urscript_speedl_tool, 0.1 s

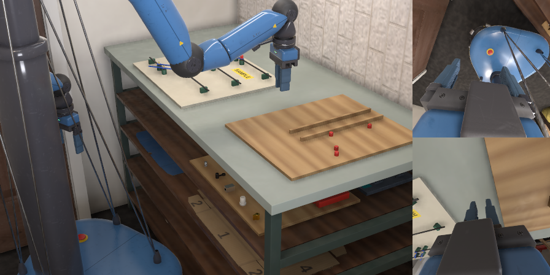R 207 662 1597, 0 100 0, 31 0 -95, 22. L -504 912 1722, 0 100 0, 79 0 -62, 94. Base. Camera 1508, -2 46 89, 100 4 0

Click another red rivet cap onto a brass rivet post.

speedl(in_tool([0.092, 0.228, -0.001, 0.02, -0.02, 1.35]), a=5) # right
rq_move(195) # right
speedl(in_tool([0.000, 0.000, 0.000, 0.00, 0.00, 0.00]), a=5) # left
rq_move(0) # left
set_base([0.000, 0.000, 0.00])
